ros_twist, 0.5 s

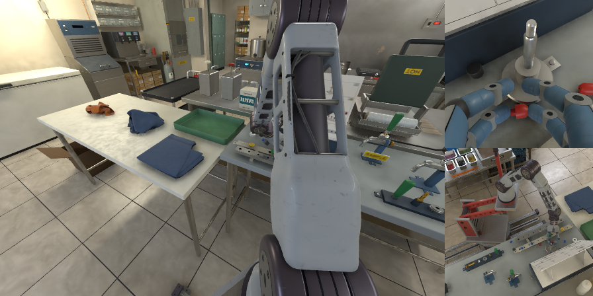R 706 -463 908, -2 -72 -70, -100 3 -1, 8, tips 18 -13 145, 18 11 144, -18 18 146, -18 -18 147. Base. Head -31 37. Camera 289 145 1388, 69 -41 -60, -52 -86 0

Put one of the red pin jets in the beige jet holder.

twist: {linear: {x: -0.036, y: 0.016, z: 0.039}, angular: {x: 0.00, y: 0.00, z: 0.00}}
gripper: {position: 0.015}
thumb: {thumb_x: 0.000, thumb_y: -0.007, thumb_z: 0.003}
index: {index_x: 0.000, index_y: 0.009, index_z: 0.007}
middle: {middle_x: 0.000, middle_y: 0.013, middle_z: 0.007}
ring: {ring_x: 0.000, ring_y: -0.010, ring_z: 0.005}
cmd_vel: {linear: {x: 0.000, y: 0.000}, angular: {z: 0.000}}
head: {pan: 0.00, tilt: 0.00}
